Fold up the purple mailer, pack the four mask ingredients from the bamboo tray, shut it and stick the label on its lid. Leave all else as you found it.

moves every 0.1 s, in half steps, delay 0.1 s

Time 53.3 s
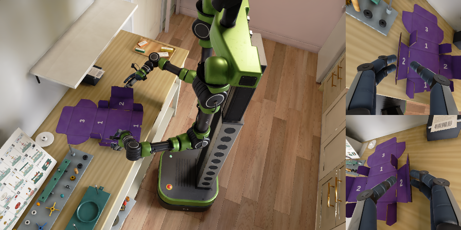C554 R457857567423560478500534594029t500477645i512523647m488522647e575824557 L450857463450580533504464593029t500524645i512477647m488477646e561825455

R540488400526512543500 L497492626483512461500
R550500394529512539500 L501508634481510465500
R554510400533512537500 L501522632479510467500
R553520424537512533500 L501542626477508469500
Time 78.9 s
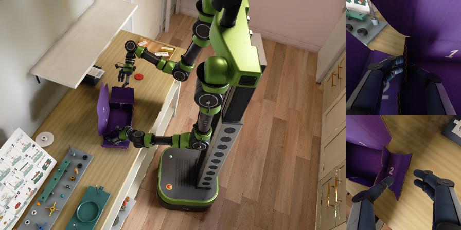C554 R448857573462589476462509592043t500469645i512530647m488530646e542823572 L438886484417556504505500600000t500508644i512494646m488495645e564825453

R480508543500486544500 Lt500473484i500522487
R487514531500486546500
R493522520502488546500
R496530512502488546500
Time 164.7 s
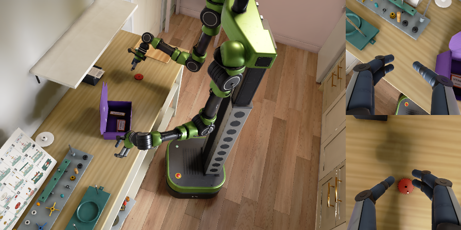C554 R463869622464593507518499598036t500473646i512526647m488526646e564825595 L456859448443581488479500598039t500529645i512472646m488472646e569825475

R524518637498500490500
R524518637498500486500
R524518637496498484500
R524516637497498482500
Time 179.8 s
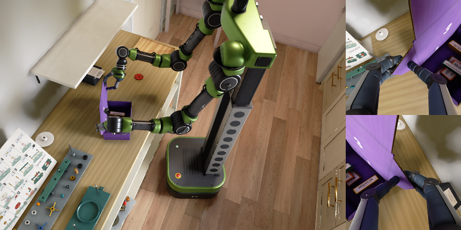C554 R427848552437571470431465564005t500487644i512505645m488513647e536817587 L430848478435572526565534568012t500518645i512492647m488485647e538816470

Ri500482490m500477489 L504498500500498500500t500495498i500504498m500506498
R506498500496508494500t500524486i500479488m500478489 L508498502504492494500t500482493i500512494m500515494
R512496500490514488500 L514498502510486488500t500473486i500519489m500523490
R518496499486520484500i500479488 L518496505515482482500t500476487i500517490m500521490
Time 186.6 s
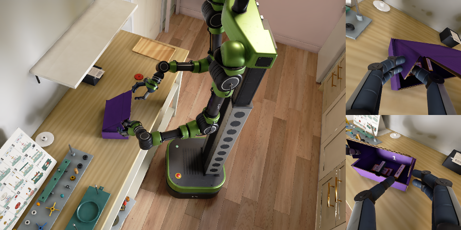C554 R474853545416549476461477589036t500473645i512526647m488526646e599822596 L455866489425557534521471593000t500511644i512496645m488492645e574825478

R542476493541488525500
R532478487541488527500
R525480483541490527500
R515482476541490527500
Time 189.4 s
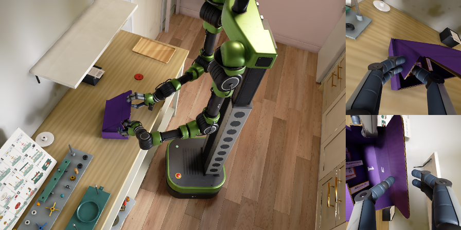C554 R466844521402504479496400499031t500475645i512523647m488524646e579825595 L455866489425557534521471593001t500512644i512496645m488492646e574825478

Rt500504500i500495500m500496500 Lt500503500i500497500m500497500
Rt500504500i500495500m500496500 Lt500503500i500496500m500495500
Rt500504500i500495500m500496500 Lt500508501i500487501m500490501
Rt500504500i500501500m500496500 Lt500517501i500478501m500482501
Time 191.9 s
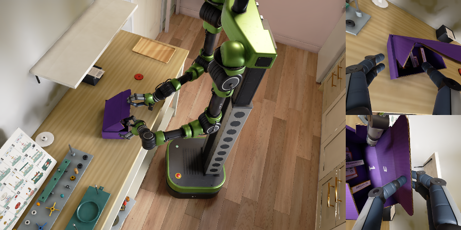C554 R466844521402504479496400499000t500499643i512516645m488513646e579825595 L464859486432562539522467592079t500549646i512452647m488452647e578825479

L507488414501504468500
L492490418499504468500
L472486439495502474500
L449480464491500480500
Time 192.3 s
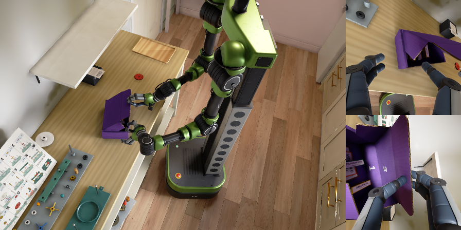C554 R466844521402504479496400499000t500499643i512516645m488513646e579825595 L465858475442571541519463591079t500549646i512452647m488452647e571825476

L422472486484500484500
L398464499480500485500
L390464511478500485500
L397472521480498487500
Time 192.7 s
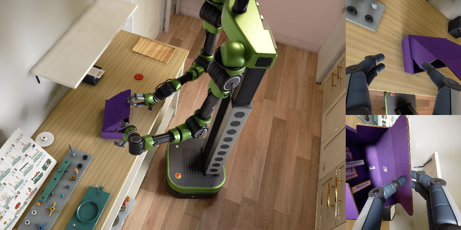C554 R466844520402504479496400499000t500499643i512515645m488513646e579825595 L455855470451579536515467593079t500549646i512452647m488452647e558823470

L417486540482498487500
L430502564482498489500
L439514588480500487500
L439524608478500485500
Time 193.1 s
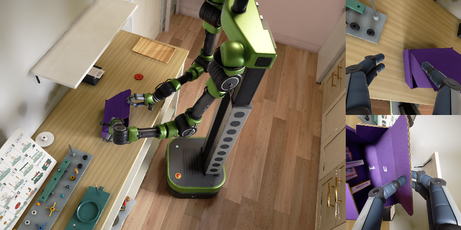C554 R465844520402504479496400499000t500499643i512515645m488513646e579825595 L439852475457586527512476596079t500549646i512452647m488452647e543818469

L437528618476500485500
L436532624476500485500
L438532624476500485500
L440532620476498485500
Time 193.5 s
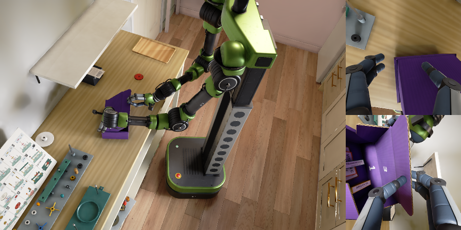C554 R466844520402504479496400499000t500499643i512515645m488513646e579825595 L429857493465592515511488599079t500549646i512452647m488452647e533814475

L451538609480498487500
L467546591486500492500
L486564574492500496500
Rt500523485m500477488 L500588564
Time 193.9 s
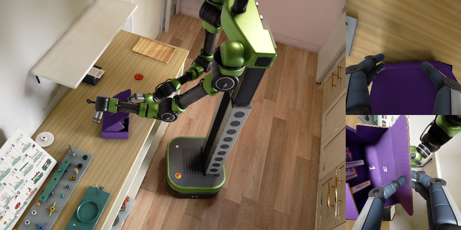C554 R466844521402504479496400499000t500499643i512515645m488513646e579825595 L420863510472596504510498600079t500549646i512452647m488452647e520806484

R502496502500502508500 L510586552
R500496508498502516500 L521560533
R500498512495502528500 L522526515
R502502510491502540500 L520508505
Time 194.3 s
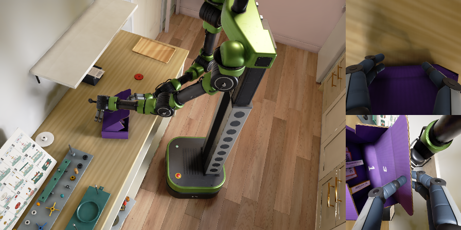C554 R465843521402500480500400500000t500499643i512515645m488513646e580825596 L421877520473596502510500600079t500549646i512452647m488452647e518804488

R504512506491502548500
R506524500490500552500
R506536498493498542500
R502546496495498526500m500475487
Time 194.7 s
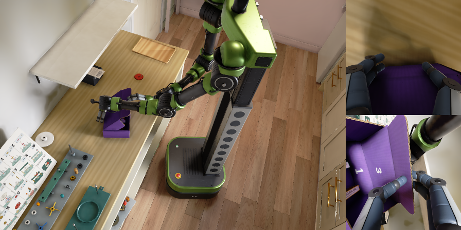C554 R466845523405475482524403505000t500499643i512516646m488514646e580825596 L422877520472596503509500600080t500549646i512452647m488452647e520805488

R496550496498498508500
R488550500500500496500
R476548501502500488500t500520487m500474486
R466544503505500480500t500518489i500477489m500472485 L504500500
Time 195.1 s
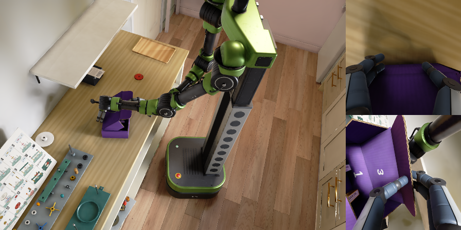C554 R465852522407469481530405506000t500502641i512515645m488515646e578825594 L422877520472596503509500600080t500549646i512452647m488452647e519805488

R464536503505500480500
Rt500520487i500480491
Rt500522484i500482492m500472486
hold
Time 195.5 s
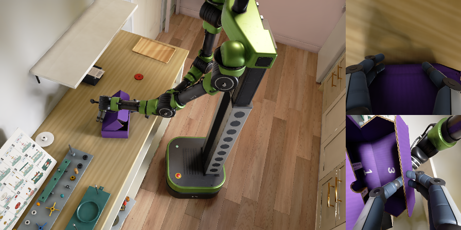C554 R461857522405477480523403504000t500498644i512513644m488516646e576825592 L422877520472596503509500600080t500549646i512452647m488452647e519805488

hold
Rt500518489i500487495m500478491
Rt500507497i500495499m500492498
Rt500499500i500501500m500501500
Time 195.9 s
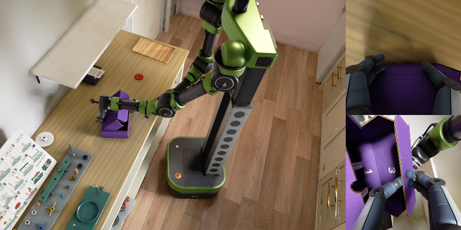C554 R461857522405477480523403504000t500498644i512513644m488516646e576825591 L422877520472596503509500600080t500549646i512452647m488452647e519805488

R496506502t500498500i500502500m500502500
Rt500497500i500503500m500503500
Rt500496500i500503500m500503500
Rt500481500i500512500m500510500
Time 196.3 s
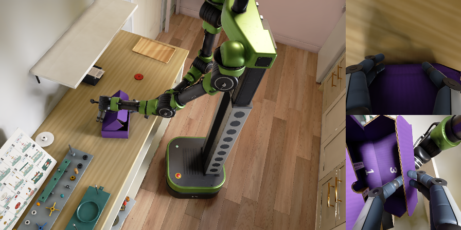C554 R460858522405478480522402504005t500496645i512517645m488520646e576825591 L422877520472596503509500600080t500549646i512452647m488452647e519805488

Rt500482501i500514501m500511501 Lt500500499
Ri500514501m500511501 Lm500499499
R500498502500502498500i500510501m500507500
Rt500497500i500506500
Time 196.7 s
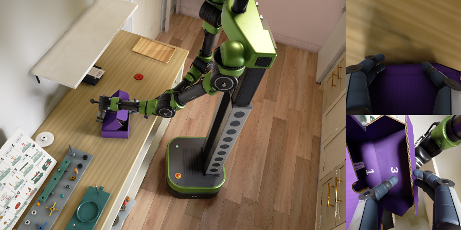C554 R460858522405478480521402504036t500479645i512531646m488533647e576825591 L422877520472596503509500600079t500549645i512452647m488452647e519805488

Rm500499499
Ri500499500m500496500
Ri500497500m500494500 Lt500500501
Ri500496501m500493500 Lm500500501
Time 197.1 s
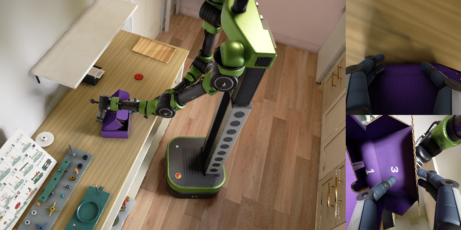C554 R460858522404479480521402504044t500476645i512537646m488537646e576825591 L422877520472596503509500600080t500549645i512452647m488452646e519805488

Ri500495500m500492499
Ri500495500m500491499
Ri500495500m500491499
Ri500495500m500491500
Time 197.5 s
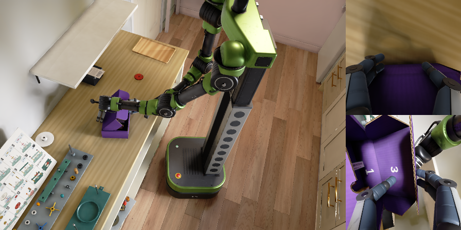C554 R460858522404479481521402504041t500476645i512533647m488534646e576825591 L422877520472596503509500600080t500549646i512452647m488451647e519805488

Ri500495500m500491500
Lm500501500
Rm500492499 Lt500501500
hold
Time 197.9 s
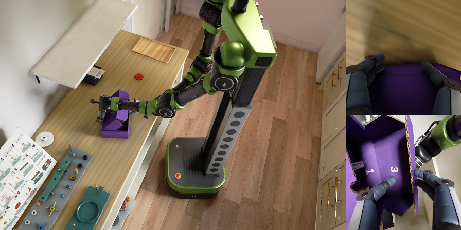C554 R460858522404479481521402504037t500476645i512530647m488531647e576825591 L422877520472596503509500600080t500549646i512452647m488451647e519805488

hold
Lm500501500
hold
Ri500500499
hold
Lm500501500
Ri500501500 Lt500500499
Rm500495498
hold
Ri500499500
Ri500497500m500495499 Lt500500501
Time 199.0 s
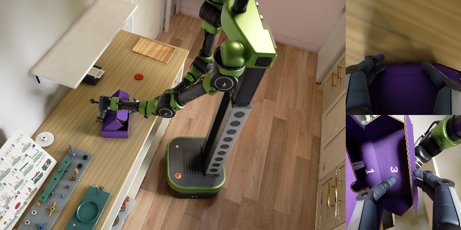C554 R460858522404479481521402504036t500476645i512528646m488529646e576825591 L422877520472596503509500600080t500549645i512452647m488452647e519805488

Ri500495500
Ri500495500
Ri500495500
Ri500495500m500496500
Ri500495500
Ri500494500m500497500
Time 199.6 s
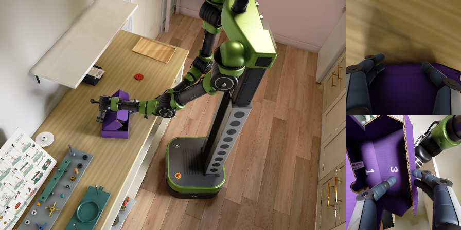C554 R460858522404479481521402504034t500476645i512526647m488528646e576825591 L422877520472596503509500600080t500549646i512452647m488452647e519805488

Rm500498500
hold
R502502502500500498500i500494499m500499500 L504498500502502500500
R504502506502500486500 L506492500514504500500
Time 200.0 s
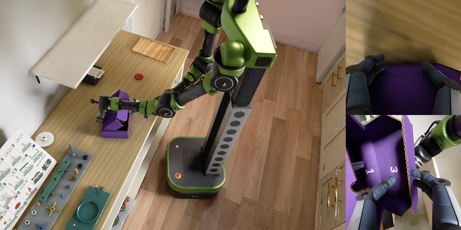C554 R460858522404479481521402504033t500476645i512525647m488528646e576825591 L422877520472596503509500600080t500549646i512452647m488452647e519805488

R508504510505500474500m500500501 L510484502528508501500
R510508512507500464500i500494498 L512478502540510501500
R510512510509500460500m500501500 L512476502546512501500t500500499
R506518506509500458500 L512476500546516501500
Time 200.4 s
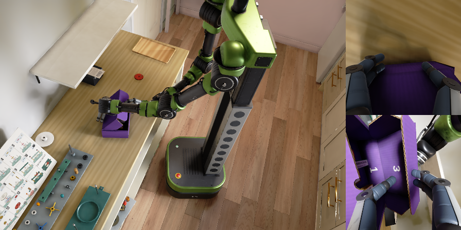C554 R461858523403489480511401502034t500476645i512525647m488528647e577825593 L423876521473595515512488599079t500549646i512452647m488453647e520806486

R502522504509500458500i500494498 L512478496544520501500
R498522502507500456500 L512482492540524503500
R500520502509500456500i500493498 L512486490536528505500
R502514500509500456500m500499500 L514490490528534507500
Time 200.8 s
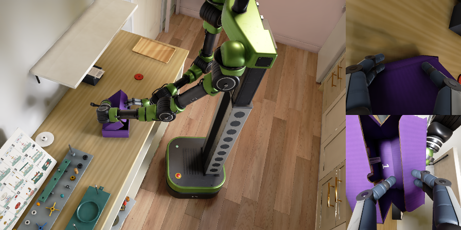C554 R462862524403512481489401497034t500476645i512524646m488530646e577825592 L425872521475588540522465591080t500549645i512452647m488452647e517804481

R506512500509500454500m500497500 L516494492518536509500
R512518500507500454500 L516498496506534508500
R518526501507500454500i500502501m500496500 L516502500494526508500t500500501
R522534501507498458500i500504501m500496500 L516504502486522508500
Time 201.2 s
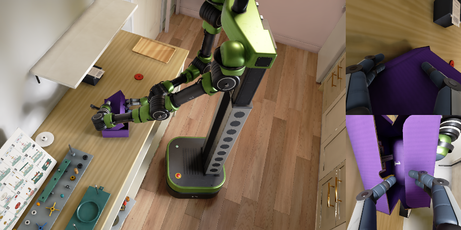C554 R463865524408535482465406493032t500476645i512519645m488532646e574825589 L426871520480581555540456580079t500549645i512452647m488452647e508795477

R522538501507498464500 L516506504482518507500m500499500
R518536501507498468500i500503501 L514506504480516507500t500501500
R516536498505500472500m500502501 L514508504480514507500
R512532498505500476500 L512508504480512505500
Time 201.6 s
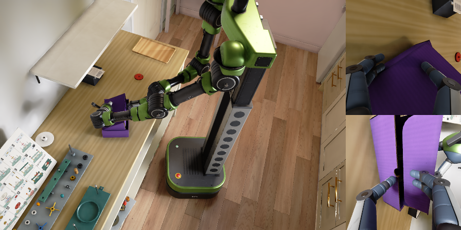C554 R466871525417554483447416489031t500476645i512522646m488526646e570825586 L427871520482584551550464578079t500548646i512452647m488452647e508795479

R516528498503500482500m500505502 L510510502482510505500t500502500
R536510503502504490500m500507502 L510510502484508504500
R556496510502508498500m500508502 L508506502486506504500
R559482526502512504500m500509502 L508492504482494501500
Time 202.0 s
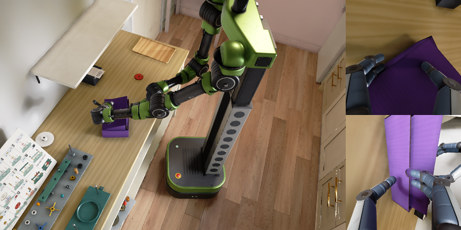C554 R469876525424563485438422488031t500476645i512523647m488525646e568825585 L428872521482588544555472578080t500549645i512452647m488452647e509796480

R547478549500514508500m500501500 L504474504478480501500
R528470581500516510500m500496499 L508462502474468501500
R515466608500518512500m500493499 L514454498474462503500t500498500
R507466618502520512500m500492499 L526460493474462501500
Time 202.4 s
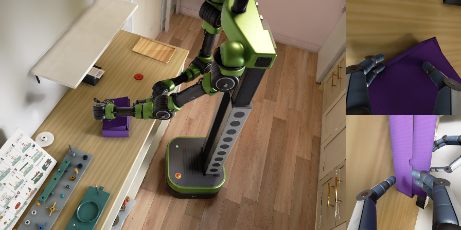C554 R477872533420560492440420493033t500476645i512523647m488530647e579825593 L429869520478592531547482586081t500550646i512452647m488452647e519805483

R499470616502520512500 L538466489474462501500
R479480601502520510500 L544470485474462501500
R455490589502518510500 L548472485476462501500
R426500580502520512500 L550476485478462501500
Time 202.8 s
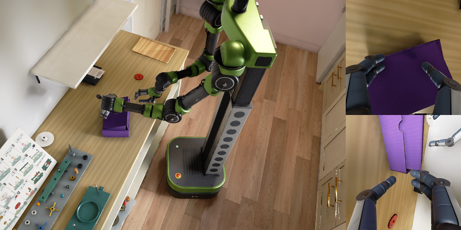C554 R476868552417555501445417498030t500476645i512523647m488523646e586824597 L434863518473595512528496596080t500549645i512452647m488452647e532813485

R404508577502522512500 L556480490480466499500
R388512579502522512500 L572486492486476500500
R384514579502522512500 L588494497
R382514579502522512500 L586504499
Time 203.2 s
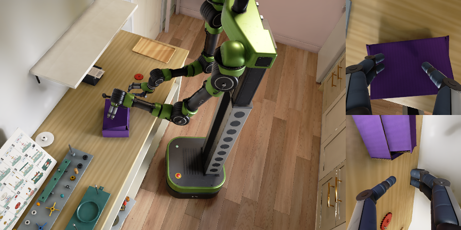C554 R460869565414550511450413504030t500476645i512523647m488523646e578825591 L444860516472596498511506599080t500549645i512452647m488452647e544819485

R384514579502522514500 L572518500
R384514579502522514500 L550542501
R382514579502524512500 L536566501
R382514579502524512500 L522568501
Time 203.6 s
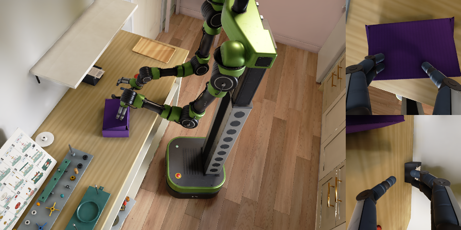C554 R443871576413544521457410508030t500476645i512523647m488523646e568825588 L454862516472596497510506599080t500549645i512452647m488452647e552822484

R384514581502522512500 L514556498
R399516587500516510500 L506532498498500500500
R419514588500510506500
R450510567
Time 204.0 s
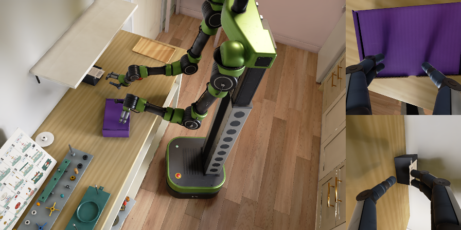C554 R424873590413538532464407512030t500476645i512523647m488523646e551822586 L457872516472596497510506599080t500549645i512452647m488452647e555823483

L504508500
hold
R500500502 Lt500501501
hold
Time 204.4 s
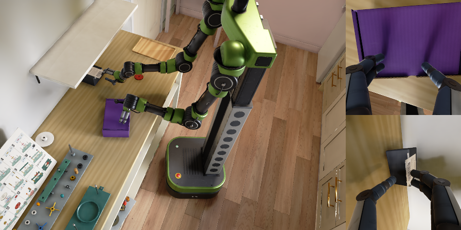C554 R418875598413537533465407513030t500476645i512523647m488523646e545821588 L457872516472596497509505599079t500548645i512452647m488452647e555823483

hold
R490498504t500505500i500495500m500496500
R476498509
R466498513t500505500i500495500m500496500 Lt500502500
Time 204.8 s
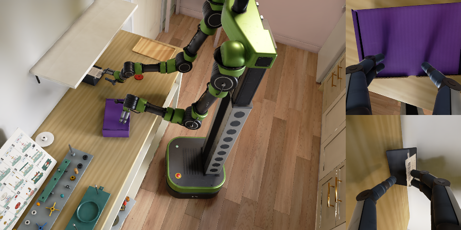C554 R418875598413537533465407513029t500476645i512523647m488522646e544820588 L457872516472596498509505599079t500548646i512452647m488452647e555823483

R464500513t500505500i500495500m500496500
R474500509t500505500i500495500m500496500
Rt500505500i500495500m500496500
Rt500505500i500495500m500496500
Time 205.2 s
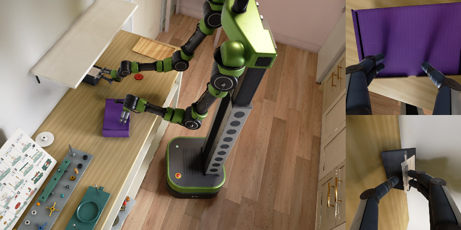C554 R411875601413537533465407513015t500484645i512516647m488517646e538818588 L457872516472596498509505599079t500549645i512452647m488452647e555823483

Rt500505500i500495500m500496500 Lt500502501
Rt500505500i500495500m500496500
Rt500505500i500495500m500496500 Lt500503501
Rt500505500i500495500m500496500 Lt500503500
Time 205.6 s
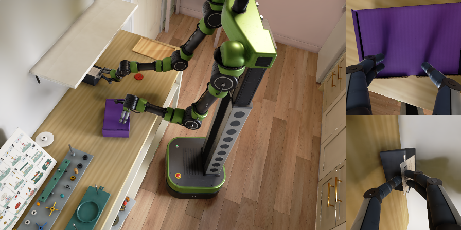C554 R411875601413537533465407513006t500489645i512511647m488513646e538818588 L457872516472596498509505599079t500549646i512452647m488452647e555823483

Rt500505500i500494500m500496500
Rt500501500i500499499m500496500
Rt500500499i500500499m500495500
Rm500495500
Rt500506498i500494498m500498499
